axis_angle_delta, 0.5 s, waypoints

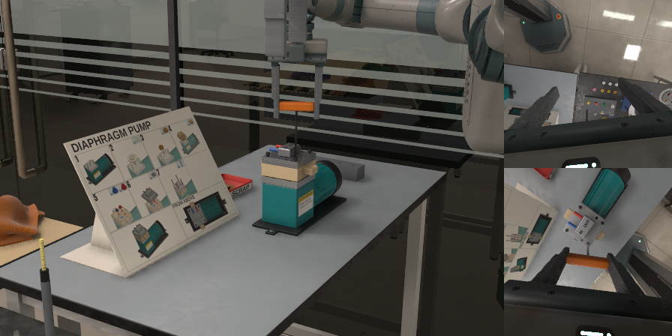R 487 -194 287, 0 0 -100, -99 -15 0, 79. L 378 460 532, 0 0 -100, 0 100 0, 128. Base. Camera 198 1347 640, 24 -93 -30, -97 -25 0

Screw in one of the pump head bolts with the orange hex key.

right position: 0.0 0.0 0.3; rotation: 0.00 -0.01 1.00 66.2; gripper: 6.9
left position: -0.1 0.0 0.0; rotation: 0.94 -0.34 0.07 0.1
base: 0.0 0.0 0.0
